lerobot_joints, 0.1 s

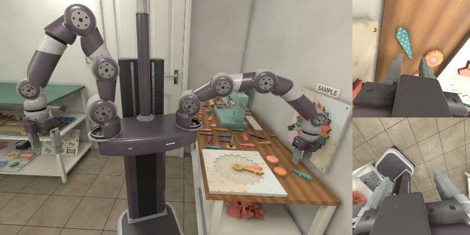R joints 81 -10 19 139 0 33 -48, 93 -392 197, 0 0 -100, -56 -83 0, 94. L joints 63 55 14 59 -2 52 -72, 296 663 78, -1 2 -100, -17 -99 -2, 40. Torso joints 676. Base. Camera 801 -123 576, -88 29 -38, 30 95 3
{"right_j1.pos": 81.2, "right_j2.pos": -10.0, "right_j3.pos": 18.5, "right_j4.pos": 138.6, "right_j5.pos": 0.4, "right_j6.pos": 32.7, "right_j7.pos": -47.7, "right_grip.pos": 100, "left_j1.pos": 63.0, "left_j2.pos": 54.5, "left_j3.pos": 13.8, "left_j4.pos": 59.0, "left_j5.pos": -1.6, "left_j6.pos": 52.0, "left_j7.pos": -71.9, "left_grip.pos": 42, "t1.pos": 676.5, "forward.pos": 0.0, "left.pos": 0.0, "turn_left.pos": 0.0}

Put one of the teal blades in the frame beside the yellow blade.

{"right_j1.pos": 81.2, "right_j2.pos": -10.0, "right_j3.pos": 18.5, "right_j4.pos": 138.6, "right_j5.pos": 0.4, "right_j6.pos": 32.7, "right_j7.pos": -47.6, "right_grip.pos": 100, "left_j1.pos": 63.0, "left_j2.pos": 55.9, "left_j3.pos": 14.5, "left_j4.pos": 58.2, "left_j5.pos": -3.2, "left_j6.pos": 49.4, "left_j7.pos": -51.1, "left_grip.pos": 42, "t1.pos": 676.5, "forward.pos": 0.0, "left.pos": 0.0, "turn_left.pos": 0.0}
